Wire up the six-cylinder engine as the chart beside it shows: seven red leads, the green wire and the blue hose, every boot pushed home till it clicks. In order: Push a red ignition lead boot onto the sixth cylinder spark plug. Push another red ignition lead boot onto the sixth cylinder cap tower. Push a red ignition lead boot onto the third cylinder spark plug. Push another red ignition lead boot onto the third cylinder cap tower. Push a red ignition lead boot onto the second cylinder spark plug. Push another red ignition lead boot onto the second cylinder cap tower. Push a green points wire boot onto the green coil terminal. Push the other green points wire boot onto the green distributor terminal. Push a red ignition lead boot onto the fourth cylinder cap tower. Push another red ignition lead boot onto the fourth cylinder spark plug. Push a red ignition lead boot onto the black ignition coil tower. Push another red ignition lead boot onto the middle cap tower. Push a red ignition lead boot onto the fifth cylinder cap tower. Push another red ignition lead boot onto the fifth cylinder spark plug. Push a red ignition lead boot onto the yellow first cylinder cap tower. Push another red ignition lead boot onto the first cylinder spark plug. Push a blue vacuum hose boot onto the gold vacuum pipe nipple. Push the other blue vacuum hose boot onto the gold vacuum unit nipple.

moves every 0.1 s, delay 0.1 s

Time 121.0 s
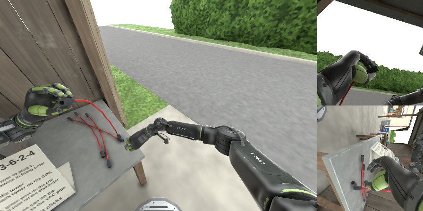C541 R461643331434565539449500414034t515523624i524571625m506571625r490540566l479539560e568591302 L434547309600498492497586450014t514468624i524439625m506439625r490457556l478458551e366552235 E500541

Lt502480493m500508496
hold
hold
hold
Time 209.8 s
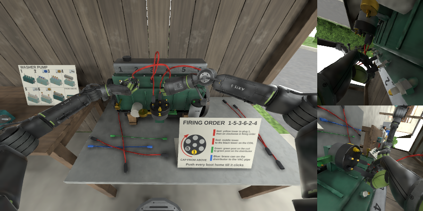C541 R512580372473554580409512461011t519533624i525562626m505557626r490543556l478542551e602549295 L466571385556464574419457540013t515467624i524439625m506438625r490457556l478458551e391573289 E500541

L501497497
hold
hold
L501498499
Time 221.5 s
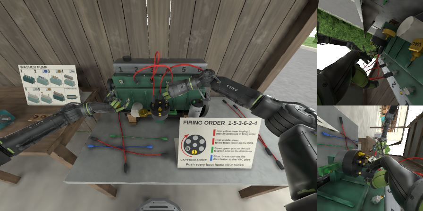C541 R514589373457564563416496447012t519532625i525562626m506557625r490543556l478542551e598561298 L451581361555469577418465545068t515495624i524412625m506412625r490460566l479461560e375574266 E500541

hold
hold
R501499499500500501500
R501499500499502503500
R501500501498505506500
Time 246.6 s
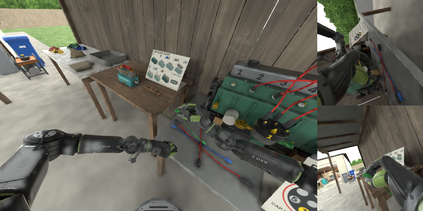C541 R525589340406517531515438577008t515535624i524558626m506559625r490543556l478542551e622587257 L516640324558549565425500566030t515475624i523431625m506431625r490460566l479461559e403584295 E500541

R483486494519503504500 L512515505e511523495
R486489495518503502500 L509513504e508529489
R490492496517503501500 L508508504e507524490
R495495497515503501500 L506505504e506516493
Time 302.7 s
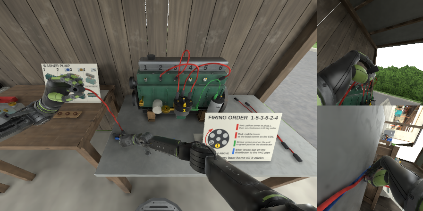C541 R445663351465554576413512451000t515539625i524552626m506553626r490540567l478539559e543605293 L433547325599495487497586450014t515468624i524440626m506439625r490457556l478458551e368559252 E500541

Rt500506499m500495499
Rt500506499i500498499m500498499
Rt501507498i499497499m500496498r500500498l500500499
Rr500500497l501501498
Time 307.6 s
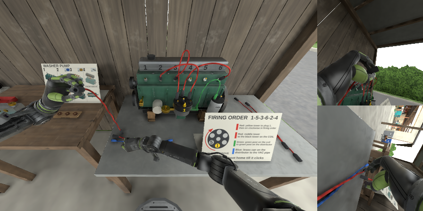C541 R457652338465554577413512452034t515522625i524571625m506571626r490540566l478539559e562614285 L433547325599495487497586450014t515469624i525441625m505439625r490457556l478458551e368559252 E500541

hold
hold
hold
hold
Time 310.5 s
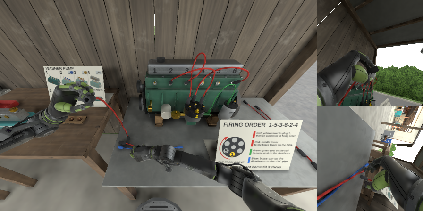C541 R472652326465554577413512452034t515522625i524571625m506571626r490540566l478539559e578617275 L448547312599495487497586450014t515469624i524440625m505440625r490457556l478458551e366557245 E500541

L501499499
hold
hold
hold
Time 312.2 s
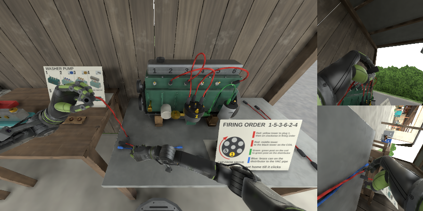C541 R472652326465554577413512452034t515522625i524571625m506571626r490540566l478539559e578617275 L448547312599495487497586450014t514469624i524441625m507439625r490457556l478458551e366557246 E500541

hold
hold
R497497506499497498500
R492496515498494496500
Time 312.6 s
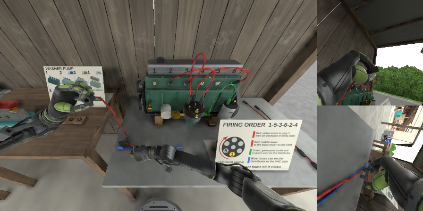C541 R471652326464554576414512451034t515522625i524571625m506571626r490540566l478539559e578617275 L448547312599495487497586450014t514469624i524441625m507439625r490457556l478458551e366557246 E500541

R484498524498492497500
R476502528499491500500 Lt502479493
R475506526501493504500
R477510520503494507500e474492513
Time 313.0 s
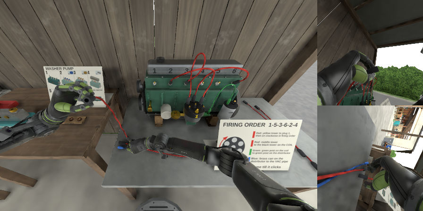C541 R463652336457556571420513441034t515522625i524571625m506571626r490540566l478539559e571608289 L448547312599495487497586450014t514469624i524441625m507439625r490457556l478458551e366557245 E500541

R479513516503496507500e472504501
R480513515503497506500e470510495
R483512513502498504500e470509494
R488509513
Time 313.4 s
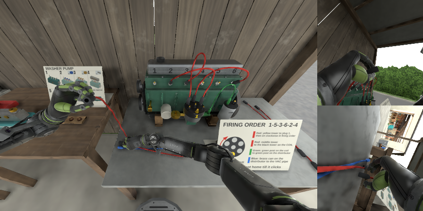C541 R454658344449549570423509437034t515522625i524571625m506571626r490540566l478539559e559608291 L448547312599496487497586450014t514469624i524441625m507439625r490457556l478458551e366557245 E500541

R491507510
R493506508 Lt503479493m499509496
R495504506e486498500
R497502504e491496502
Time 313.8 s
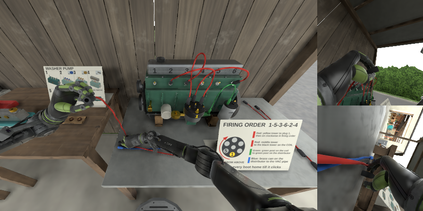C541 R450662349448549570423508437034t515522625i523570625m506571626r490540566l478539559e549610289 L448547312599496487497586450014t515469624i524441625m506439625r490457556l478458551e366557245 E500541

Re494497502
R500500500500500500500
Ri501502501
hold
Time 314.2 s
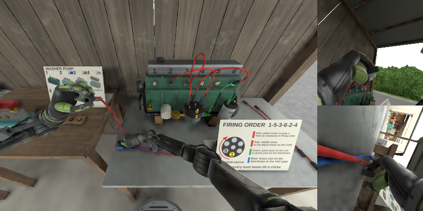C541 R449662350448549570423508437034t515522625i523570625m506571626r490540566l478539559e547609290 L448547312599496487497586450014t515469624i524441625m506439625r490457556l478458551e366557246 E500541

Ri501503501
Rt500507499i501496500m500494499
Ri501495500
Ri500494500m500494500
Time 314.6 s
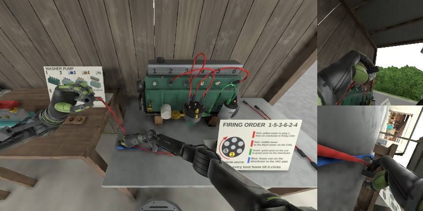C541 R449662350448549570423508437028t515525624i524568626m506568625r490540566l478539559e547609290 L448547312599495487497586450014t515469624i524441625m506439624r490457556l478458551e366557246 E500541

Rt500504500i500494500m500495500
Ri500494500m500495500
Rt500503501i500494500m500495500
R501499499t500504500i500494500m500495500
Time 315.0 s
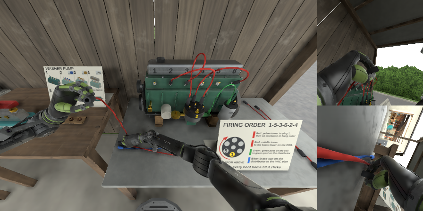C541 R449663350448549570423508437016t515530624i524560626m506562625r490540566l478539559e547609290 L448547312599495487497586450014t515469624i524441625m506439624r490457556l478458551e366557245 E500541

Rt500505500m500495500
Rt500500499i500499499m500495500
Rm500495500
Ri499499499m500495500
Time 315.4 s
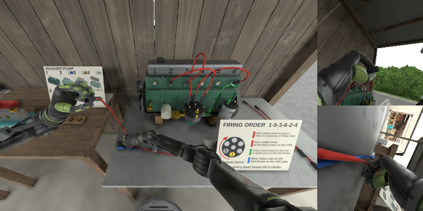C541 R449663350448549570423508437011t514531625i524559626m506555625r490540566l478539559e547609290 L448547312599495487497586450014t515469624i524441625m506439624r490457556l478458551e366557245 E500541

Rt501503499i499497499m500500499
Rt501506499i499496499m500500499r500500498l501500499
Rr500500497l501501498
Rr500500497l501500497
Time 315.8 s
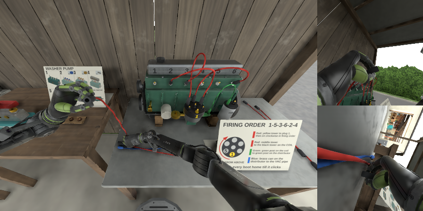C541 R449663350448549570423508437009t515532624i524558626m506553625r490540565l479539559e547609290 L448547312599495487497586450014t515469624i524441625m506439624r490457556l478458551e366557245 E500541

Rr500500497 Li499510497
Rr500501498l500500498
hold
hold
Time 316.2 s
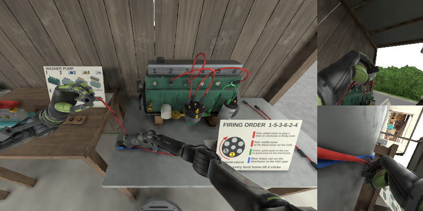C541 R449663350448549570423508437008t515532624i524558626m506553625r490541561l479539556e547609290 L448547312599495487497586450014t515469624i525441625m506439625r490457556l478458551e366557245 E500541

hold
Rt501501500i500500499m500504501r500500501l500500501
Rt500496500i500506500m500511501r500500502l500500502
Rt500493501i500509500m500514501r500498503l500500503
Rt500493500i500509500r500499503l500500502
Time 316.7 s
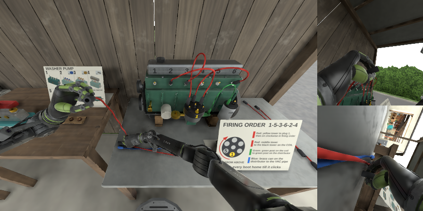C541 R449663350448549570423508437016t515531624i524562625m506560625r490541563l479540557e547609290 L448547312599495487497586450014t515469624i525441626m506439625r490457556l478458551e366557245 E500541

Rt500496500i500505500l500500502
hold
Rr500501501
R501498498
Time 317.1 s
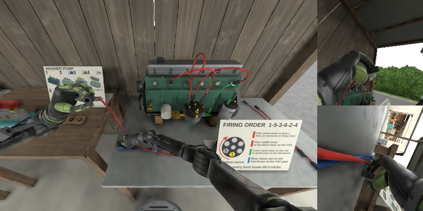C541 R449663350448549570423508437028t515525624i524568625m506568626r490540565l478539559e547609290 L448547312599495487497586450014t515469624i525441626m506439625r490457556l478458551e366557245 E500541

R503498497
R505499495
R505499494
R504498495
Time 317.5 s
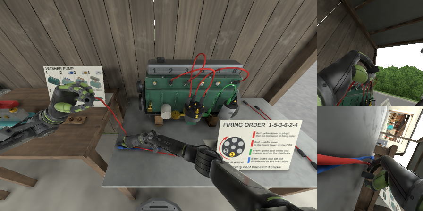C541 R450663348448549570423508437028t515525624i524568625m506568626r490541566l478539559e549609290 L448547312599495487497586450014t515469624i525441626m506439625r490457556l478458551e366557245 E500541

R503498497
hold
hold
Rt500501500i500499500m500498499
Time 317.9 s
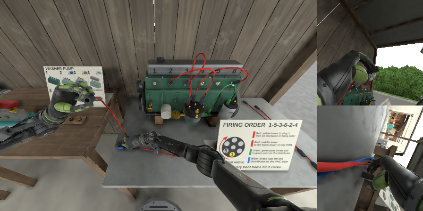C541 R451663348448549570423508437028t515525624i524568625m506568626r490541566l478539559e551609290 L448547312599495487497586450014t515469624i525441626m506439625r490457556l478458551e366557245 E500541

Rt500505500i500495500m500494499
hold
Rt500504500i500495500m500495500
Rt500504500i500495500m500496500 Lt503479492m499508497
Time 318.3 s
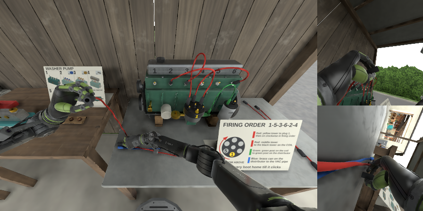C541 R451663348448549570423508437019t515529624i524564625m506563625r490541566l478539559e551609290 L448547312599495487497586450014t515469624i525441626m506439625r490457556l478458551e366557245 E500541

Rt500499500i500495500m500501500
Ri500494500m500501500
Rt500502500i500499500m500499500
Rt501507498i499499499m500496499r500500499l501500499
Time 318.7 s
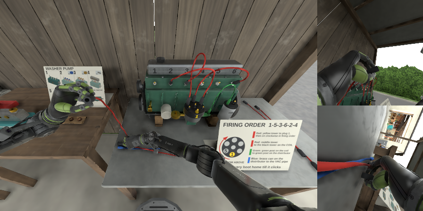C541 R451663348448549570423508437018t515528625i524559626m506563625r490541566l478539559e551609290 L448547312599495487497586450014t516468624i525440626m505439625r490457556l478458551e366557245 E500541

Rr500500497l501500498
Rt501507499i499498499l500500497
Rt500505499r500500497
Ri500497499l500500498
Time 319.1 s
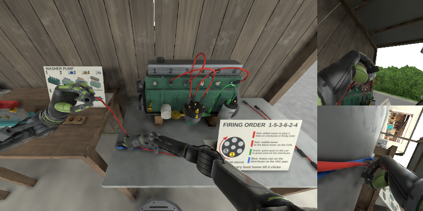C541 R451663348448549570423508437016t515530624i523560625m506561625r491540563l479540557e551609290 L448547312599495487497586450014t516468624i525440626m505439625r490457556l478458551e366557245 E500541

Rr499501498
hold
Lt501480493i497511496
hold
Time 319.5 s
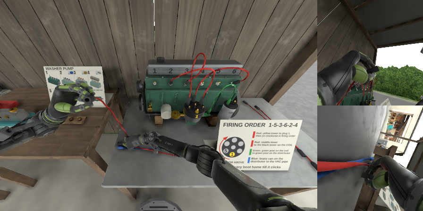C541 R451663348448549570423508437016t515530624i524560625m506561625r490541561l479540555e551609290 L448547312599495487497586450014t516468624i525440626m505439625r490457556l478458551e366557245 E500541

hold
hold
hold
hold
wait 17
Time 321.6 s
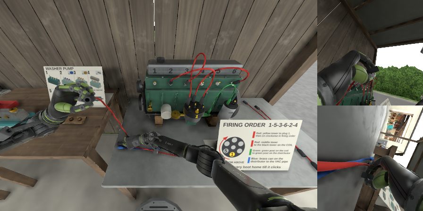C541 R451663348448549570423508437016t515530624i524560625m506561625r490541561l478540555e551609290 L448547312599495487497586450014t516468624i524440626m505439625r490457556l478458551e366557245 E500541

hold
Lt500480493i498512495
hold
hold
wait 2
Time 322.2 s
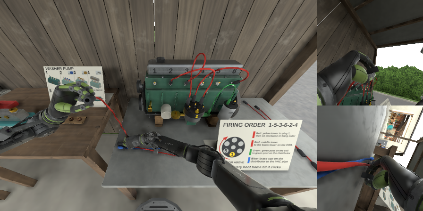C541 R451663348448549570423508437016t515530624i524560625m506561625r490541561l478540555e551609290 L448547312599495487497586450014t514468624i524441625m505439625r490457556l478458551e366557245 E500541

hold
hold
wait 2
Rt500508498i499497499m500496498 L501499499t503476491i497512496m500510495
R502496499t501517495i499492498m500492497l500501499 L501500499t504473489i497514495m500512494
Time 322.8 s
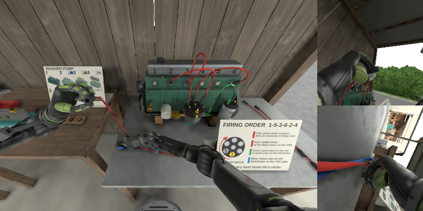C541 R451663348448549570423508437016t515530624i524560625m506561625r490541561l478540555e551609290 L448547312599495487497586450014t514468624i524441625m505439625r490457556l478458551e366557245 E500541

R505486498501497502500t502526490i498488495m499487494r500500498l500501498 L499503501503500501500t504472489
R509475497501495505500t503529488i497486494m499486493r500501497 L496506502506500502500m500512494
R516467496501494505500m499486493l501501498 L493512504511500504500i497515494
R520462494501493505500r500501498l501501498 L491517507515500506500
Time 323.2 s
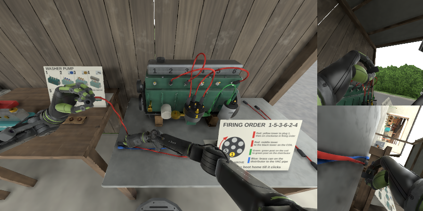C541 R453656347443546568426506433013t515532624i523559625m506560625r490542559l478541553e555609291 L446550313599498487496589455013t515468624i524441625m506439625r490457556l478458551e367558247 E500541

R524458492502493505500i498486495r500501498l500501498 L490522509517499507500
R526457491502494505500r500501498 L489525510518499506500
R528456491503494504500 L489526511518499506500
R530456491503494504500 L490526512518499507500
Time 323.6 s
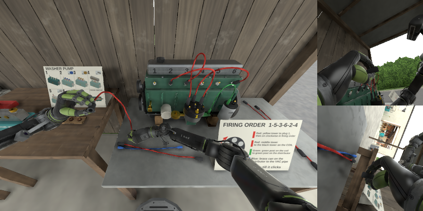C541 R463638343434540563432503427013t515532624i523559625m505561625r490543556l478542551e570604292 L441561318599510489487597479013t515468624i523441625m506439625r490457556l478458551e368561253 E500541

R532455491504494503500 L491526512518499507500
R532456491504494503500 L492527512517499506500
R533455492504495503500 L494526513517498506500
R533457492504495502500 L495524513518498507500
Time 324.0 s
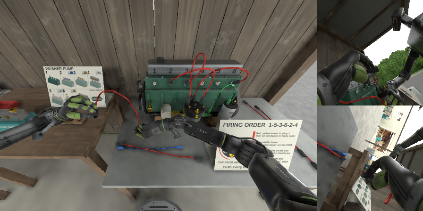C541 R476619339427534559438505421013t515532624i523559625m505561625r490543556l478542551e586597291 L436573324598522496479598505013t515468624i523441625m506439624r490457556l478458551e371565261 E500541

R534457492505494502500 L497523513518498507500
R535457493506494502500t502527489 L499523513517498507500
R535458494507495501500 L502521514517498507500
R534459495507495500500 L505518514518498507500
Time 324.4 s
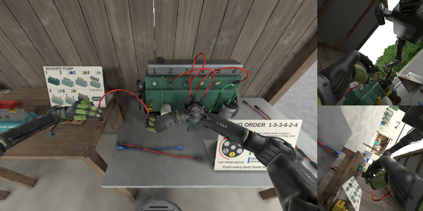C541 R491600336422528556444510417013t515532624i523559625m505561625r490543556l478542551e599590288 L435584330595531506469590529013t515468624i523441625m506439624r490457556l478458551e374568268 E500541

R534461496507495500500 L508515514518497507500e508502515
R534463497507495499500 L510513514517497507500e507499513
R534466497508495499500 L513510513517496507500
R533467498509495498500 L516507513518496507500
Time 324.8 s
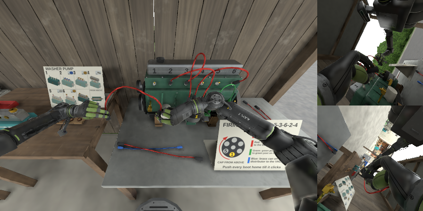C541 R505584334418524553451520415013t515532624i523559625m505561625r490543556l478542551e609582283 L438592337591537519459576550013t515468624i523441625m506439624r490457556l478458551e378570274 E500541

R531469499509496497500 L520503513517496507500
R531471501510496496500 L523500513517496507500
R530475502510495495500 L527495512517496508500
R528479503510495495500 L530491512517495508500
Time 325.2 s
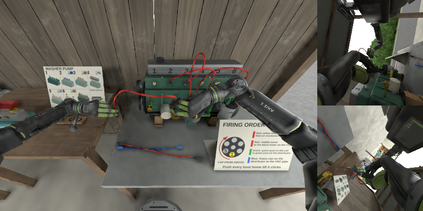C541 R518571334416521551458534416013t515532624i523559625m505561625r490543556l478542551e615574280 L446593344586539534449556565013t514468624i523441625m506439624r490457556l478458551e379569277 E500541

R526482505511495494500 L534487511517495508500
R524485506512496492500t501527489 L537483510516495508500
R522489507513496491500 L540478509516495508500
R519493508512496491500 L541475507516495509500
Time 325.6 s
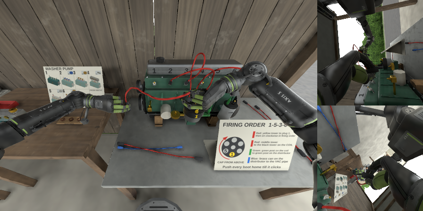C541 R529564336415522548468552421013t514532624i523559625m505561625r490543556l478542551e617569279 L461588350578539549438532572013t514468624i523441625m506439624r490457556l478458551e380566279 E500541

R514497508510496492500 L539475505514495509500e505484510
R510499507507497494500 L533477503513495508500e506482511
R506501505503499497500 L522484501510496506500t505471488
R502500502 L512491500507497504500
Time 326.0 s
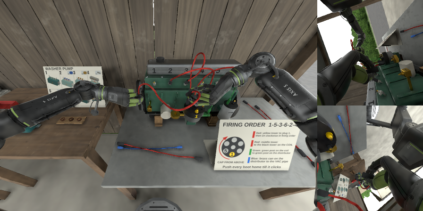C541 R535564340415524547478565427013t514532624i523559625m505561625r490543556l478542551e616565280 L476578353569536562431509572013t514468624i523441625m506439624r490457556l478458551e382560283 E500541

L505495499
hold
R499499499 L499499499500500500500
hold
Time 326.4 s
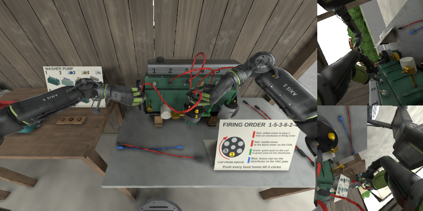C541 R535564340415525547478565427013t514532624i523559625m505561625r490543556l478542551e616565280 L478576353567535565429504571013t515468624i523441625m506439625r490457556l478458551e383558284 E500541

hold
hold
L499498498
R499499498
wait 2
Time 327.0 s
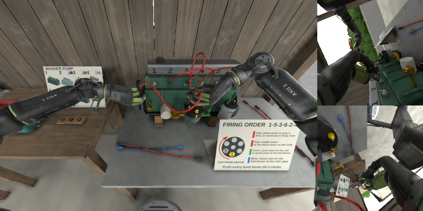C541 R535564340415524547478565427013t514532624i523559625m505561625r490543556l478542551e616565280 L478576353567535565429503571013t515468624i523441625m506439625r490457556l478458551e382558283 E500541

hold
B500497500
B500489500
B499476500
B498464500
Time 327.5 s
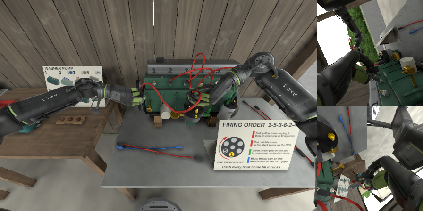C541 R535564340415525547479565427013t514532624i523559625m505561625r490543556l478542551e618565280 L478576353567535565429504571013t515468624i523441625m506439625r490457556l478458551e384557283 E500541

L507498498500500501500 B497455500
B497448500
B497443500
B498442501
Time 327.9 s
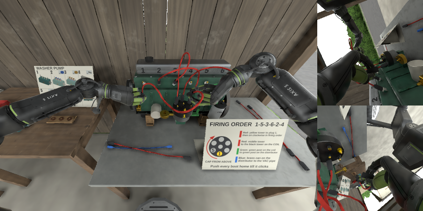C541 R536564340415524547478565427013t514532624i523559625m505561625r490543556l478542551e617565280 L479576353567536565429503571013t515468624i523441625m506439625r490457556l478458551e383557284 E500541

B498445501
B498450500
B498458500
B498467500
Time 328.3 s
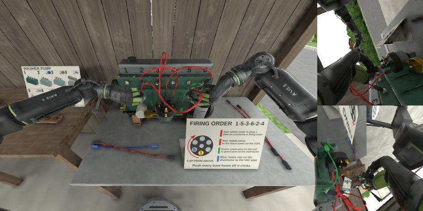C541 R535564340415524547478565427013t514532624i523559625m505561625r490543556l478542551e615565280 L478576353567536565429503571013t515468624i523441625m506439625r490457556l478458551e381557283 E500541

B498479500
hold
R495498499500500499500
hold
